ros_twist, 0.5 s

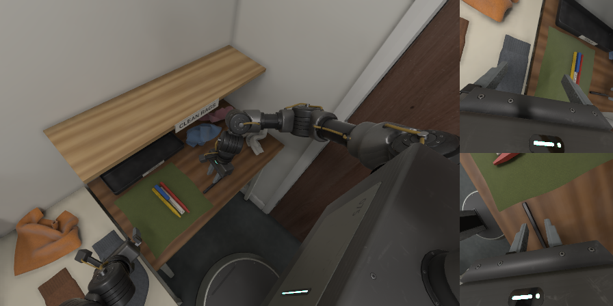R 489 -165 67, 8 26 -96, 98 -21 2, 33. L 493 232 119, 58 -21 -79, 0 -97 26, 110. Camera 224 172 868, 30 -49 -82, -73 -67 13

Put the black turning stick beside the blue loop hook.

right_twist: {linear: {x: -0.022, y: -0.048, z: -0.046}, angular: {x: -0.05, y: 0.03, z: 0.35}}
right_gripper: {position: 0.033}
left_twist: {linear: {x: 0.000, y: 0.000, z: 0.000}, angular: {x: 0.00, y: 0.00, z: 0.00}}
left_gripper: {position: 0.110}
